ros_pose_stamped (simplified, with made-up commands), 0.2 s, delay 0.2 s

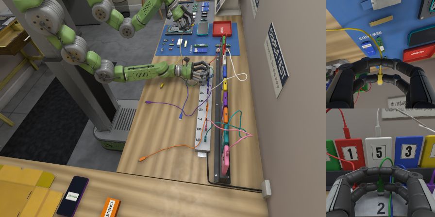R 730 -76 74, 100 0 -4, 0 -100 -1, 0, tips 19 -7 129, 18 5 130, -18 13 129, -18 -14 130. L 600 250 137, 56 -5 -82, 28 95 13, 0, tips 18 6 130, 18 -5 131, -18 -13 129, -18 11 130. Base. Camera 708 -840 756, -21 59 -78, 98 17 -14
right_pose: {position: {x: 0.7304, y: -0.0756, z: 0.0742}, orientation: {x: -0.721, y: 0.005, z: -0.693, w: 0.003}}
right_gripper: {position: 0.0000}
right_thumb: {thumb_x: 0.0190, thumb_y: -0.0074, thumb_z: 0.1290}
right_index: {index_x: 0.0184, index_y: 0.0045, index_z: 0.1298}
right_middle: {middle_x: -0.0184, middle_y: 0.0133, middle_z: 0.1293}
right_ring: {ring_x: -0.0184, ring_y: -0.0136, ring_z: 0.1304}
left_pose: {position: {x: 0.6000, y: 0.2496, z: 0.1365}, orientation: {x: 0.155, y: 0.943, z: 0.022, w: 0.295}}
left_gripper: {position: 0.0000}
left_thumb: {thumb_x: 0.0183, thumb_y: 0.0065, thumb_z: 0.1305}
left_index: {index_x: 0.0184, index_y: -0.0055, index_z: 0.1310}
left_middle: {middle_x: -0.0184, middle_y: -0.0125, middle_z: 0.1287}
left_ring: {ring_x: -0.0184, ring_y: 0.0108, ring_z: 0.1297}
base: {forward: 0.0000, left: 0.0000, turn_left: 0.000}

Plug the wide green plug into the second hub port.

right_pose: {position: {x: 0.7286, y: -0.0754, z: 0.0595}, orientation: {x: -0.721, y: 0.005, z: -0.693, w: 0.003}}
right_thumb: {thumb_x: 0.0185, thumb_y: 0.0124, thumb_z: 0.1122}
right_index: {index_x: 0.0184, index_y: -0.0257, index_z: 0.1002}
right_middle: {middle_x: -0.0184, middle_y: -0.0178, middle_z: 0.1033}
right_ring: {ring_x: -0.0184, ring_y: 0.0188, ring_z: 0.1028}
left_pose: {position: {x: 0.5994, y: 0.2495, z: 0.1370}, orientation: {x: 0.155, y: 0.943, z: 0.022, w: 0.295}}
left_thumb: {thumb_x: 0.0185, thumb_y: -0.0154, thumb_z: 0.1106}
left_index: {index_x: 0.0184, index_y: 0.0269, index_z: 0.0988}
left_middle: {middle_x: -0.0184, middle_y: 0.0179, middle_z: 0.1037}
left_ring: {ring_x: -0.0184, ring_y: -0.0201, ring_z: 0.1027}
